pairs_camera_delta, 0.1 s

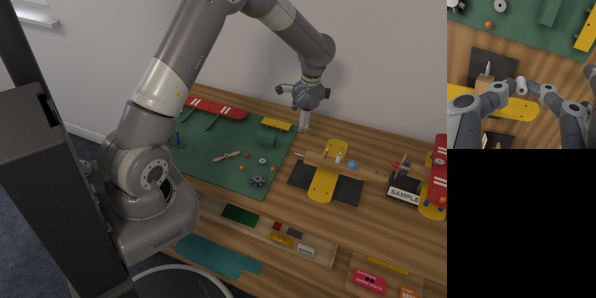R 269 -84 1129, 3 69 72, 20 -71 67, 10, tips 0 -18 176, 30 95 176, 0 15 178, -30 104 173. Base. Camera 1636, -2 -74 -67

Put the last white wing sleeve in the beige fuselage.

position x=+26 y=+15 z=-39 rotation rx=-0.3 ry=+0.0 rz=+0.2 grip=-10 thumb thumb_x=+0 thumb_y=+9 thumb_z=-4 index index_x=+0 index_y=+0 index_z=+0 middle middle_x=+0 middle_y=-15 middle_z=-6 ring ring_x=+0 ring_y=+4 ring_z=-3
